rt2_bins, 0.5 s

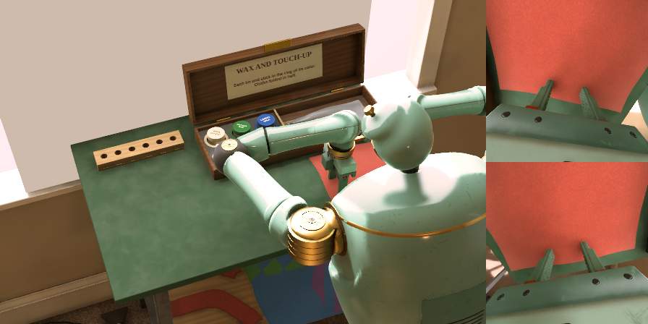R 413 -157 814, 1 0 -100, 100 -3 1, 52. L 421 34 813, 0 0 -100, -100 4 0, 52. Base. Camera -755 707 2272, 66 -23 -72, -34 -94 -2

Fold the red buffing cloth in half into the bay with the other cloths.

0 128 128 128 128 129 128 153 128 128 128 128 128 128 153 128 128 128
